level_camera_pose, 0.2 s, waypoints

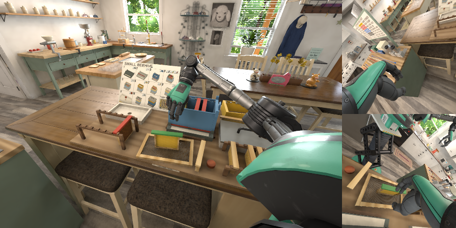R 38 333 490, -10 99 4, -50 -2 -87, 31, tips 15 24 125, 23 70 125, 6 71 125, -10 40 66, -21 39 60. L -524 147 -34, 0 100 0, 59 0 -81, 25, tips 15 -26 125, 24 -67 126, 7 -67 126, -10 -40 66, -21 -39 59. Base. Head -36 32. Camera 1419, 1 56 83, 100 -2 0
R510583372490599504450498413031t500500500i500500500m500500500r500500500l500500500 L369537241500600500559500419025t500500500i500500500m500500500r500500500l500500500 B500500500 E500500

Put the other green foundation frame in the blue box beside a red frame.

R505587368488599502464498407031m500499500r499500500 Lr500500499l501500500
